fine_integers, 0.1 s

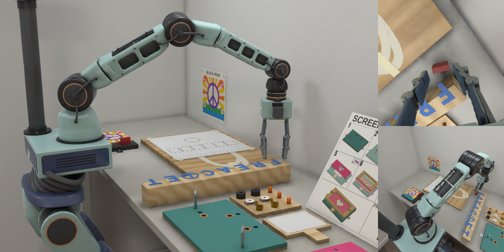R 640 -168 78, 0 0 -100, 91 -42 0, 54. Base. Camera -308 -1561 586, 40 88 -24, 91 -42 -1
63967,-16753,7812,-26442,-16890,42,5395,0,0,0

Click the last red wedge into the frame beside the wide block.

63877,-16711,6813,-26446,-16882,40,5393,0,-3,0
